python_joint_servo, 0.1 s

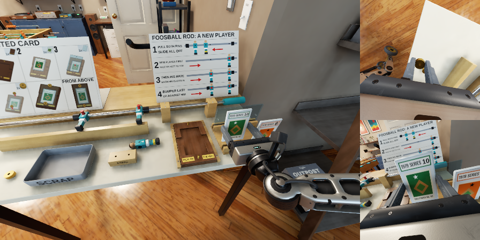R joints 73 51 -116 126 -38 -69 -68, 477 -131 119, 96 26 -9, 27 -96 3, 79. L joints 106 113 -104 88 -96 90 89, 213 641 93, 0 1 -100, 92 39 1, 24. Torso joints 419. Base. Head 7 42. Camera 122 11 459, 73 10 -67, 13 -99 0
right.servo_j([1.266, 0.891, -2.029, 2.198, -0.667, -1.209, -1.190])
right.gripper.move(0.079)
left.servo_j([1.857, 1.970, -1.819, 1.535, -1.684, 1.577, 1.545])
left.gripper.move(0.024)
torso.move(0.419)
base.move(0.000, 0.000, 0.000)
head.move(0.131, 0.738)

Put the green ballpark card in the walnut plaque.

right.servo_j([1.314, 0.757, -1.971, 2.228, -0.357, -1.308, -1.361])
right.gripper.move(0.073)
left.servo_j([1.856, 1.940, -1.755, 1.647, -1.671, 1.662, 1.573])
left.gripper.move(0.013)
torso.move(0.418)
